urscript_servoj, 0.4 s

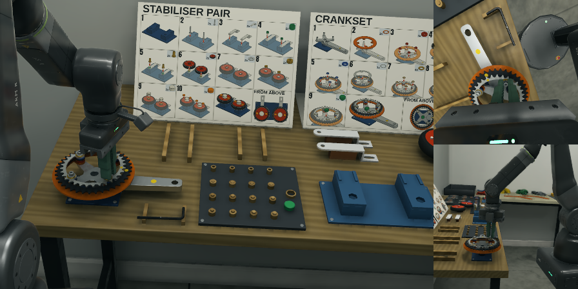R joints 11 28 110 0 42 104, 403 -133 81, 0 0 -100, -91 42 0, 9. Torso joints 478. Base. Camera -441 -231 737, 81 -11 -57, -10 -99 5
servoj([0.1929, 0.4819, 1.9192, 0.0017, 0.7387, 1.8072])
rq_move(235)
set_torso([0.478])
set_base([0.000, 0.000, 0.0000])

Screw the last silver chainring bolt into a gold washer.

servoj([0.1907, 0.4817, 1.9258, 0.0014, 0.7314, 2.6602])
rq_move(255)
